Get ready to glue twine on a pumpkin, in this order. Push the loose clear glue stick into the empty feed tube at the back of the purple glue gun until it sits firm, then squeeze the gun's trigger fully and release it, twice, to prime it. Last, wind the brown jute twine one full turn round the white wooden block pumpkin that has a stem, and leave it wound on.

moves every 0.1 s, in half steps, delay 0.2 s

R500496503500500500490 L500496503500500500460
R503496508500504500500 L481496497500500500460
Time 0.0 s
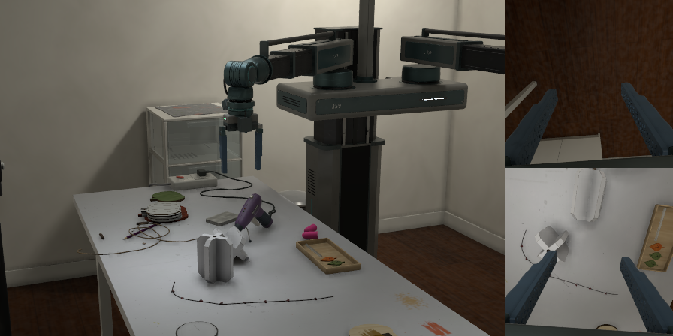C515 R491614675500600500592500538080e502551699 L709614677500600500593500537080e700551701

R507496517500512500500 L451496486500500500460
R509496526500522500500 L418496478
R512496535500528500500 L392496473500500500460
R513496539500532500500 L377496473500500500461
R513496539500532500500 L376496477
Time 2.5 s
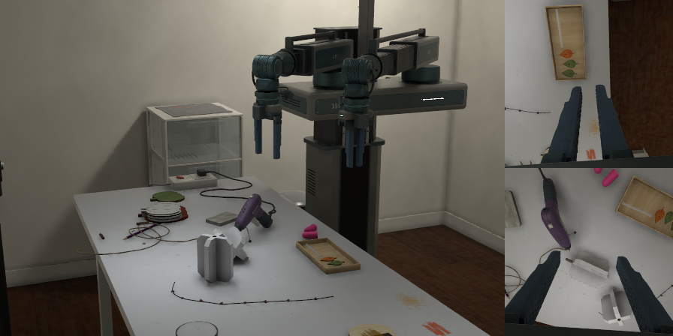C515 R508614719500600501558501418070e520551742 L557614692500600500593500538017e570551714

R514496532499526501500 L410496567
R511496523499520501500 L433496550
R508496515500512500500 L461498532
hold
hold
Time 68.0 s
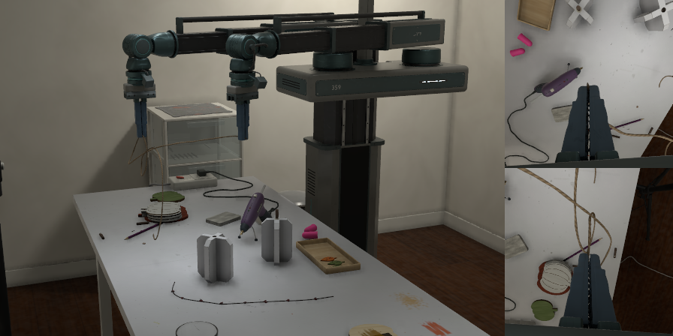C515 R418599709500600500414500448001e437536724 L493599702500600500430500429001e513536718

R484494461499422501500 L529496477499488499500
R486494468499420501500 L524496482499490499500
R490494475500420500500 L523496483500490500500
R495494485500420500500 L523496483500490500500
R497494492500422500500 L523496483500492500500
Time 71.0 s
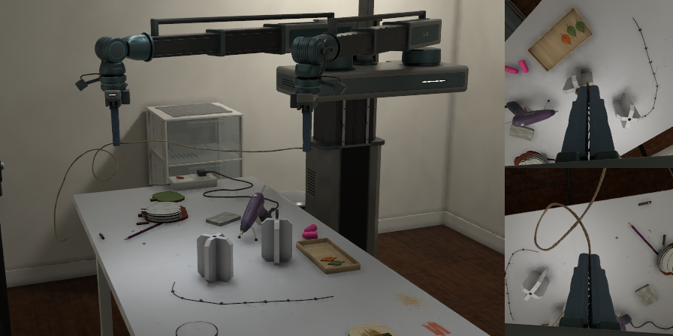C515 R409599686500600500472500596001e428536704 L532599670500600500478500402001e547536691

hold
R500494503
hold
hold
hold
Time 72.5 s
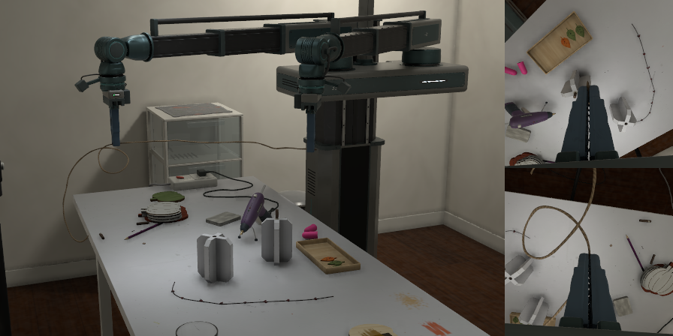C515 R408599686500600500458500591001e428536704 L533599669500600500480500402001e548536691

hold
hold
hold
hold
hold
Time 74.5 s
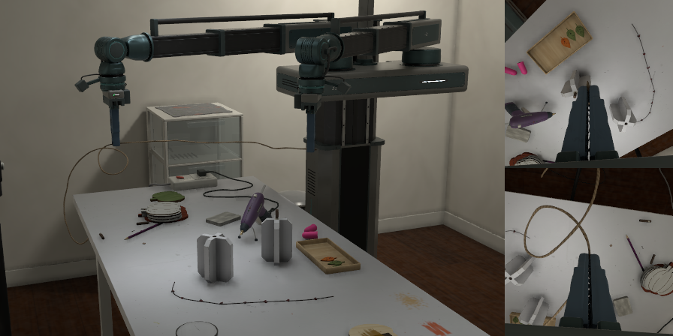C515 R408599686500600500458500591001e428536704 L533599669500600500480500402001e548536691

hold
hold
hold
hold
hold
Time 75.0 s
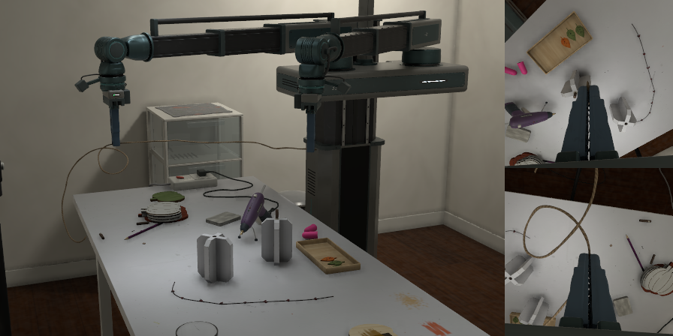C515 R408599686500600500458500591001e428536704 L533599669500600500480500402001e548536691

hold
hold
hold
hold
hold
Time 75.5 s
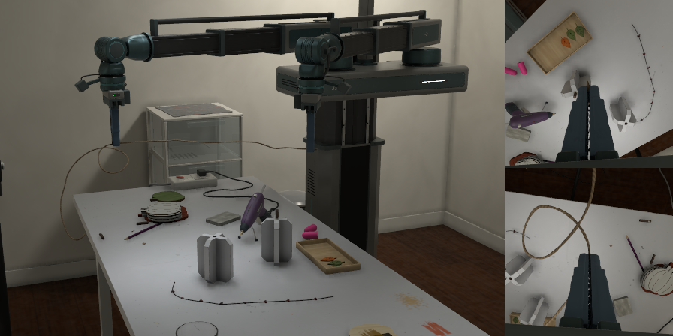C515 R408599686500600500458500591001e428536704 L533599669500600500480500402001e548536691

hold
hold
hold
hold
hold
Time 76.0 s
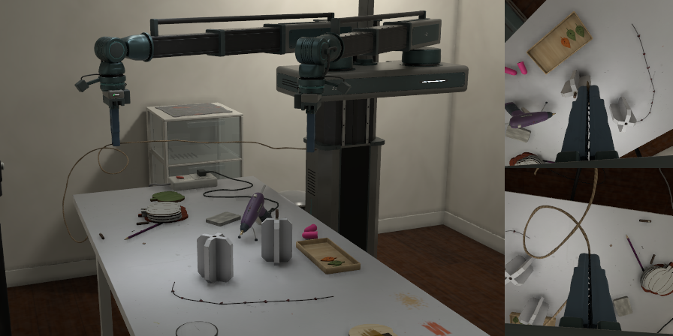C515 R408599686500600500458500591001e428536704 L533599669500600500480500402001e548536691

hold
hold
hold
hold
hold
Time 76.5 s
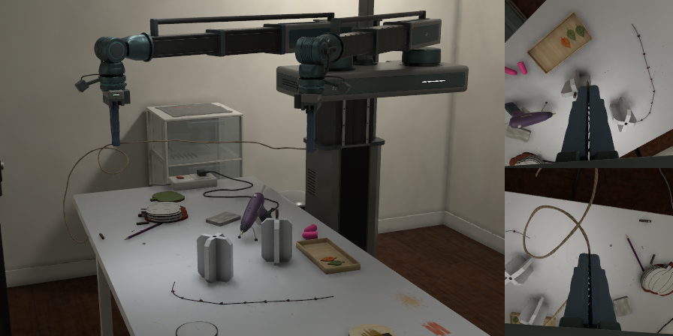C515 R408599686500600500458500591001e428536704 L533599669500600500480500402001e548536691

hold
hold
hold
hold
hold
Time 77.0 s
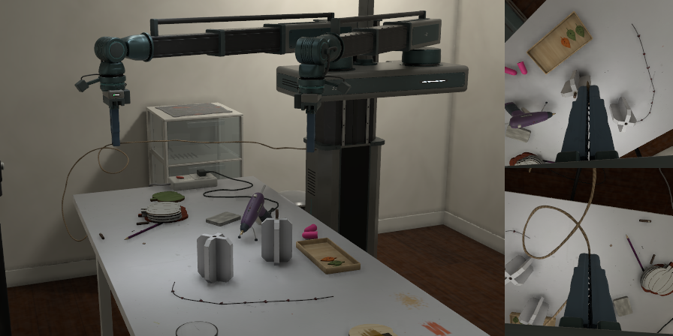C515 R408599686500600500458500591001e428536704 L533599669500600500480500402001e548536691

hold
R501498501 L501500501
R501506501e496512499 L501508501e500512497
R501516501e497522500 L501518501e500522497
R500526503e497532500 L503528503e499532499
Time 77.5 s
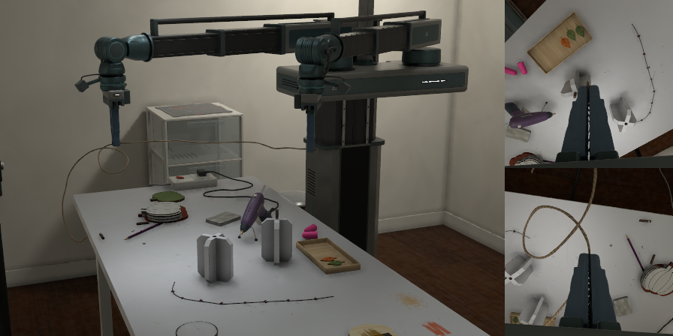C515 R408600686500600500458500591001e428537704 L533600669500600500480500402001e548537691

R500534503e497540500 L502536504e499540499
R500542503e497542500 L500544503e499542499
R501548501e497544500 L501550501e499544499
R501550501e497544500 L501552501e500544497
R501550501e497544500 L503552503e499544499
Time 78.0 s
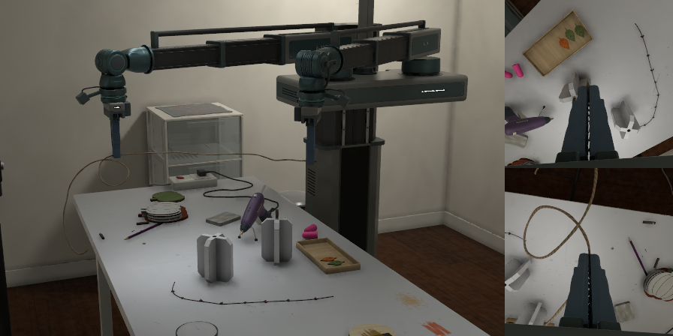C515 R408610686500600500458500591001e428548704 L533609669500600500480500402001e548548691

R500552503e497544500 L500554503e499544499
R500550503e497544500 L500552503e499544499
R502550504e497544500 L501552501e499544499
R503554503e497544500 L503556503e500544497
R501554501e497544500 L501554501e500544497
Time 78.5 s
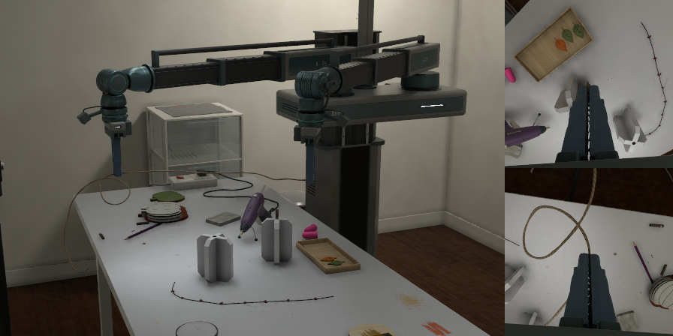C515 R408622686500600500458500591001e428560704 L533622669500600500480500402001e548560691

R501552501e496544499 L501554501e499544499
R500552503e496544499 L501554501e499544499
R500552503e496544499 L500554503e499544499
R500552503e496544499 L500554503e499544499
R501552501e496544499 L501552501e499544499
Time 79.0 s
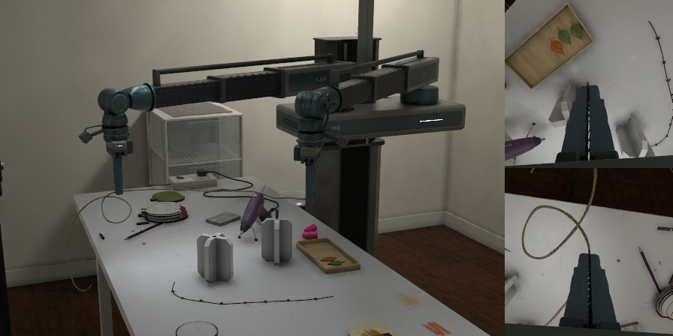C515 R408635686500600500458500591001e428573704 L534634669500600500480500402001e548573691

R501550501e496544499 L503552503e500544497
R501550501e496544499 L503552503e500544497
R501552501e496544499 L501552501e499544499
R500550503e496544499 L501552501e499544499
R500550503e496544499 L500552503e499544499
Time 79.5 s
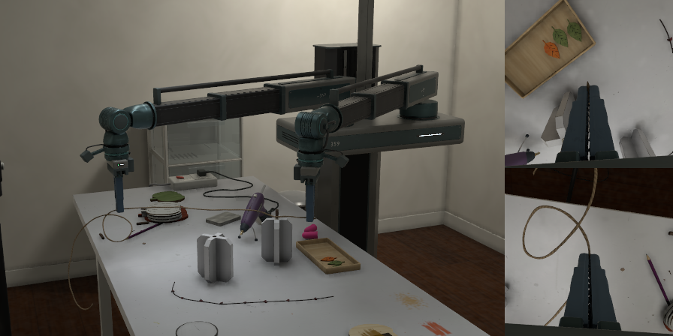C515 R408647686500600500458500591001e428585704 L534647669500600500480500402001e548585691

R500552503e496544499 L500552503e499544499
R501552501e496544499 L501554501e499544499
R501548501e496544499 L501550501e500544497
R500540500e496544499 L501542501e500544497
R500530500e496536499 L501530501e499536499
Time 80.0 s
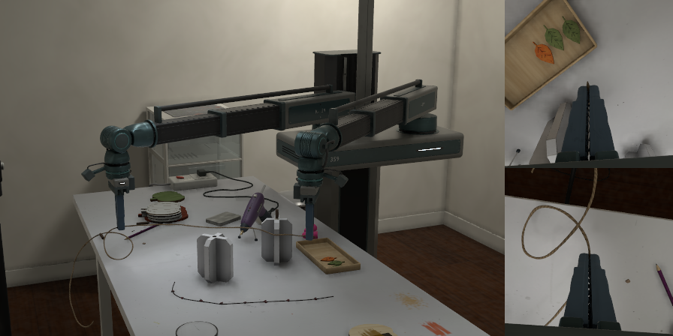C515 R408660686500600500458500591001e428598704 L534660669500600500480500402001e548598691

R501514501e497520500 L501516501e499520499
R502500504e497508500 Le499508499
R500494503 L500496503
hold
hold
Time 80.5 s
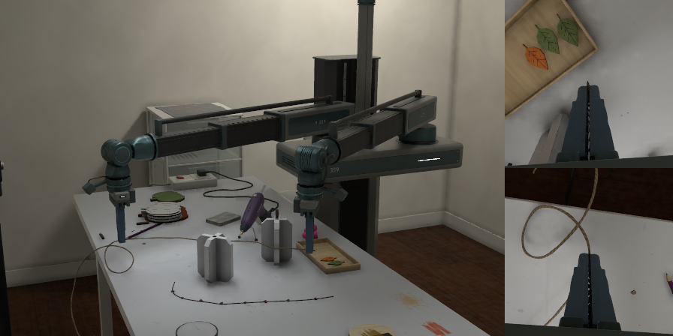C515 R409666686500600500458500591001e428603704 L534666669500600500480500402001e548603691

hold
hold
hold
hold
hold
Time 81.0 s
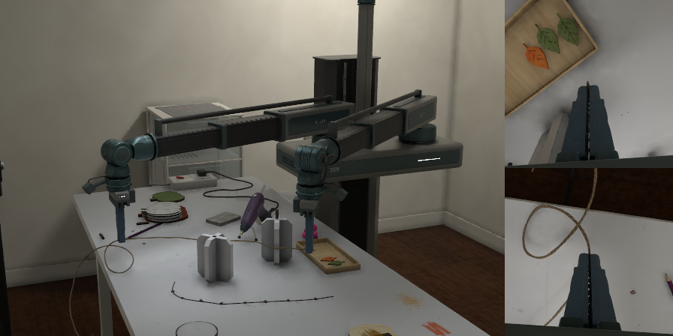C515 R408666686500600500458500591001e428603704 L533666669500600500480500402001e548603691

R503494503 L503496503500498500500
R509494502 L509496511500484500500
R516494503 L514496520500468500500
R520494505 L516496530500454500500
R522494506500502500500 L516496533500444500500
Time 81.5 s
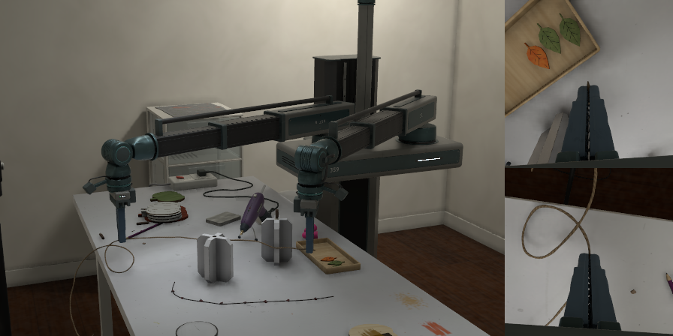C515 R410666686500600500458500591001e429603704 L534666671500600500488500401001e549603693

R520494507 L512496535500440500500
R520494507500502500500 L509496532500440500500
R520496505500504500500 L507496534500440500500
R520494505500504500500 L506496532500440500500
R517494505500504500500 L502496534500440500500
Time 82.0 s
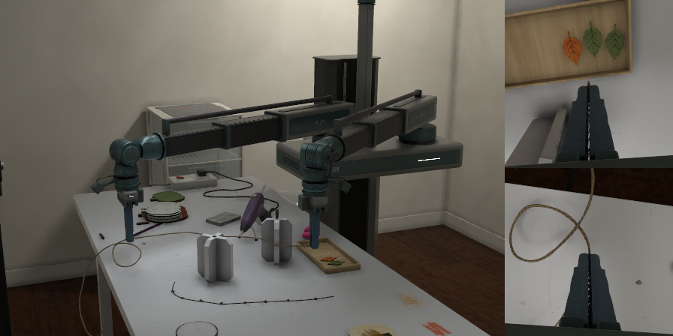C515 R415666688500600500459500591001e435603706 L538666679500600500540500408001e552603701

R517494505500504500500 L499496534500440500500
R517496505500506500500 L499496534500438500500
R517496505500506500500 L498496536500438500500
R519494506500508500500 L494496540500440500500
R522494506500508500500 L490496542500440500500
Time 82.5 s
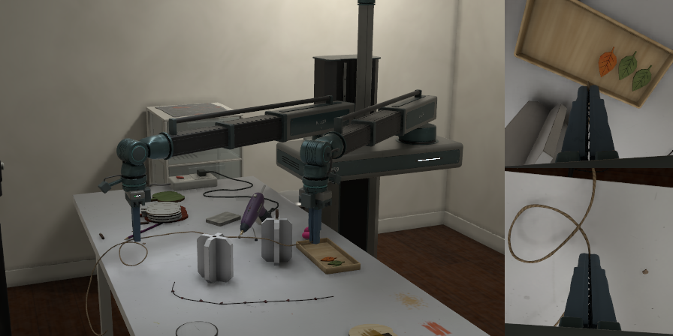C515 R419666688500600501464500593001e439603707 L538666688500600500583500444001e552603710

R524494506500510500500 L485496543500440500500
R524494506500512500500 L481496548500440500500
R526494507499512501500 L476496548500438500500
R527494506499512501500 L471496544500438500500
R527494506500512500500 L465496539500440500500
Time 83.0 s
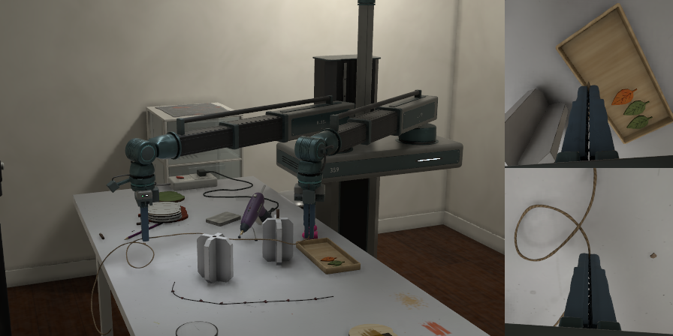C515 R425666689500600501471499596001e443603708 L534666698500600500600500492001e550603718

R527494506500514500500 L461496535500440500500
R529494504500514500500 L456496531500438500500
R529494504500512500500 L456496525500438500500
R527494506499512499500 L453496520500440500500
R527494506499512499500 L450496514500440500500
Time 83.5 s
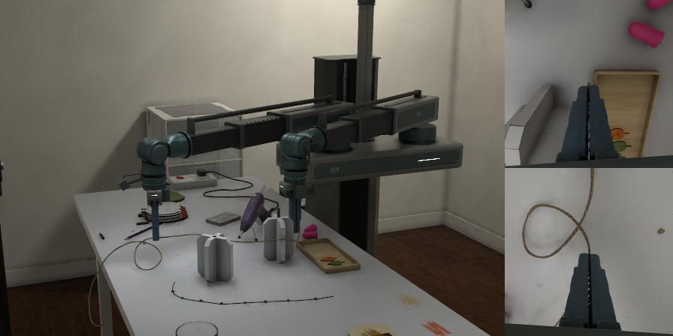C515 R433666691500600500484500599001e452603709 L523666709501600500585499552001e539603728

R527494506500510500500 L448496507500440500500
R529494504500510500500 L449496500499438501500
R527494503500508500500 L450496496499438501500
R527494503499508499500 L450496493501438501500
R526494504497506500500 L452496484501440501500
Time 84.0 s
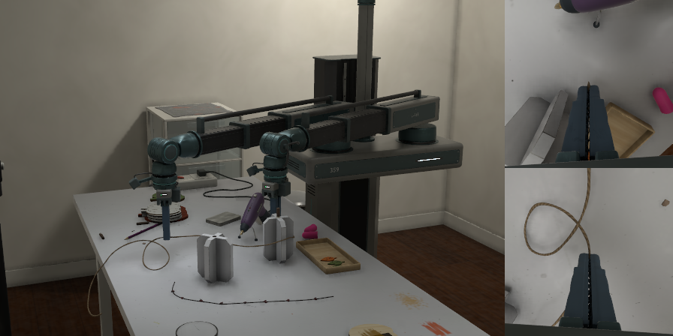C515 R439666692500600500494500600001e457603711 L511666711501600500548500588001e529603729

R526494504497506500500 L454496480500440500500
R527494503 L456496474500438500500
R527496503499502499500 L459496468500438500500
R527496503 L465496464500438500500
R526496504497500500500 L470496462499442501500
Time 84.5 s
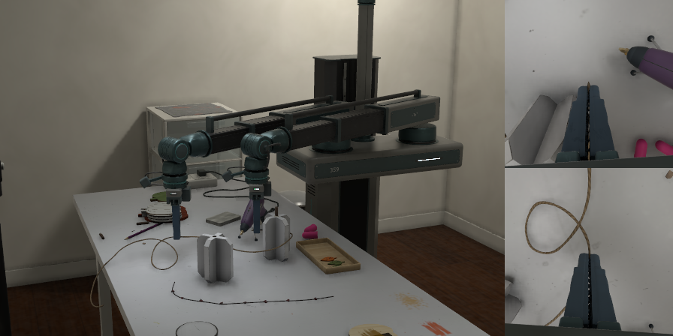C515 R447666692500600498499502600001e465603713 L497666705500600501487499599001e514603721

R524496503 L477496460497460500500
R521494503497500500500 L481496464499478499500
R513494501499500499500 L489496477500490500500
hold
hold
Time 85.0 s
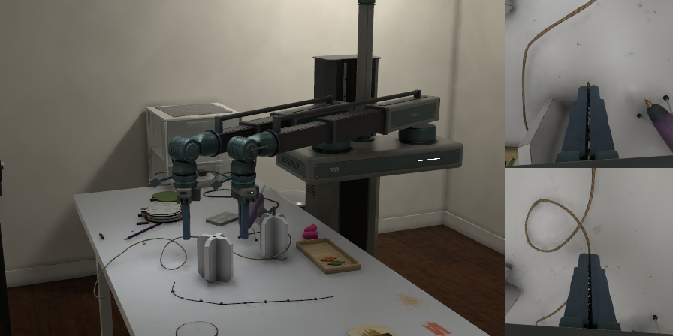C515 R453666693501600496500504600001e470603715 L489666695500600500451500587001e508603712

hold
hold
hold
L500496503
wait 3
R501500501 L501500501
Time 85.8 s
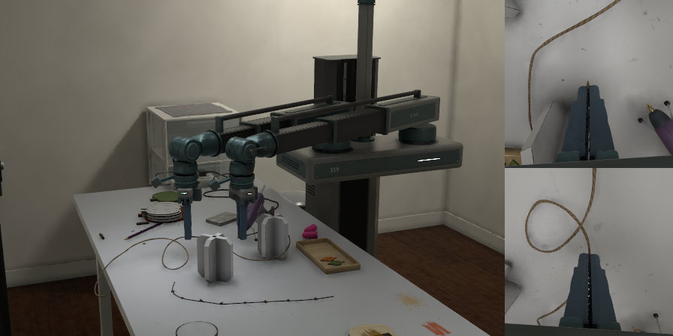C515 R453666692501600496500504600001e469603715 L489666695500600500451500587001e508603712

R501512501e499518501 L501514501e497518500
R501528501e499534501 L501530501e497534500
R501538501e499542501 L501538501e497542500
R501534501e499538501 L500534503e497538500
R500520503e499524501 L500520503e497524500
hold
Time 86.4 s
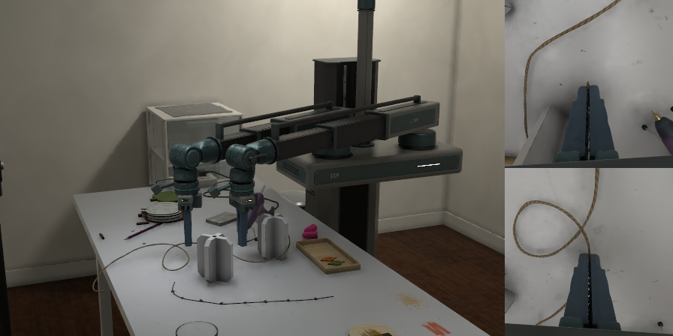C515 R453673692501600496500504600001e470611715 L489673695500600500451500587001e508611712

R501494501
hold
hold
hold
L501496501500500500523
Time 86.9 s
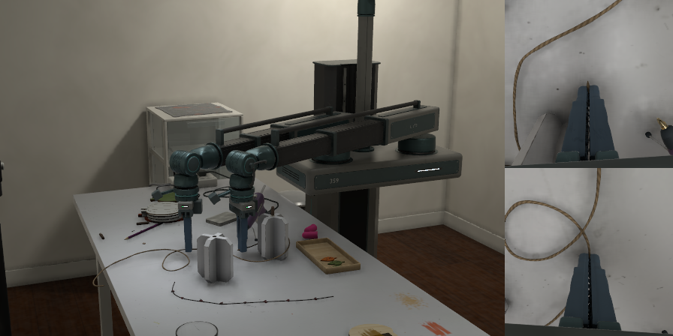C515 R453675692501600497500504600001e470612715 L489675695500600500451500587001e508612712

hold
hold
hold
hold
hold
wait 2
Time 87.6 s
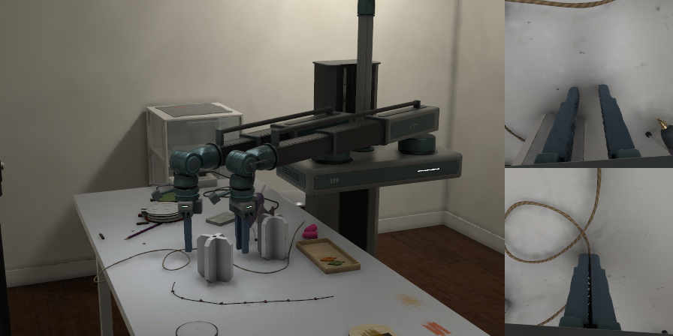C515 R453675692501600497500504600001e470612715 L489675695500600500451500587024e508612712

hold
hold
hold
hold
hold
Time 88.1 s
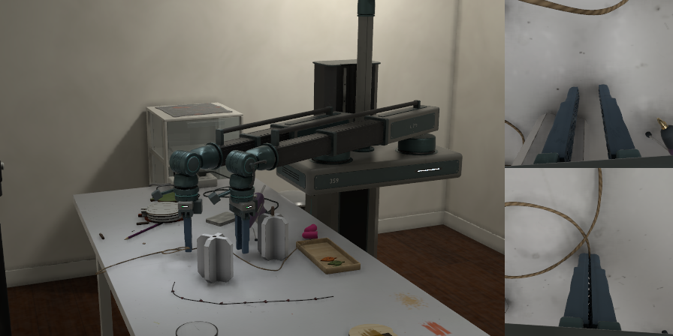C515 R453675692501600497500504600001e470612715 L489675695500600500451500587024e508612712

hold
hold
hold
hold
hold
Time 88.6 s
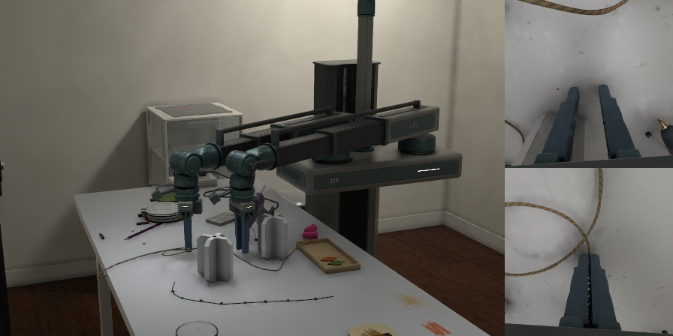C515 R453675692501600497500504600001e470612715 L489675695500600500451500587024e508612712

hold
hold
hold
hold
R500488500e497492500 L501488501e497492500
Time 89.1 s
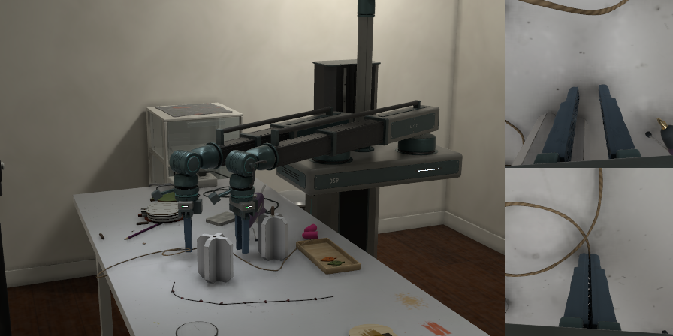C515 R453675692501600497500504600001e470612715 L489675695500600500451500587024e508612712

R500472500e497478500 L501474501e497478500
R500458503e499464501 L501458501e496464499
R502452504e499458501 L501452501e496458499
R501456501e499460501 L501456501e496460499
R501468501e499474499 L500470500e496474499
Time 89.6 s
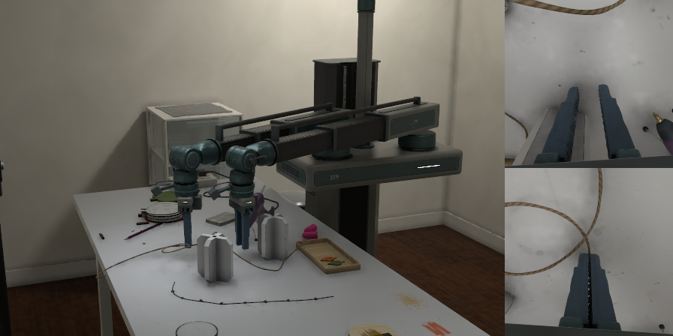C515 R453670693501600496500504600001e469605715 L489670695500600500451500587024e508605712

hold
L501496501
hold
hold
hold
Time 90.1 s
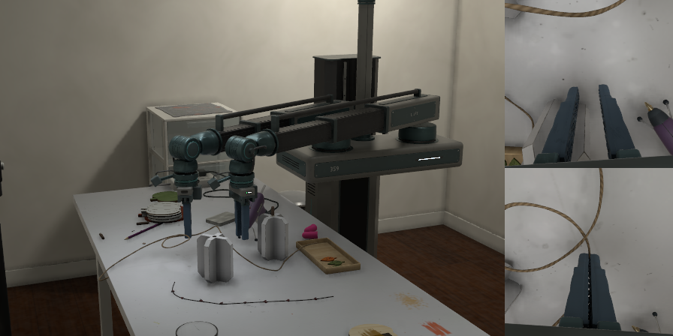C515 R453665693501600497500503600001e469602715 L489665695500600500451500587024e508602712

L508496515500518500492
L514496529500540500500
L522494544500558500500
L528496549500570500500
L535496548500574500500
